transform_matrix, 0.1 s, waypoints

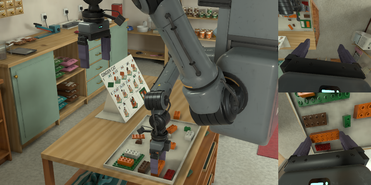R 333 -14 37, 0 0 -100, 18 -98 0, 94. L 440 230 533, 0 0 -100, 0 100 0, 94. Base. Camera -202 997 831, 49 -78 -38, -85 -53 0
right matrix: 0.983 0.181 0.000 0.333 0.181 -0.983 0.005 -0.014 0.001 -0.005 -1.000 0.037; gripper: 0.094
left matrix: -1.000 0.000 0.000 0.440 0.000 1.000 0.000 0.230 0.000 0.000 -1.000 0.533; gripper: 0.094
base: 0.000 0.000 0.000

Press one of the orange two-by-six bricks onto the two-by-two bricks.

right matrix: 0.983 0.182 -0.001 0.333 0.182 -0.983 0.006 -0.014 0.001 -0.006 -1.000 0.037; gripper: 0.079
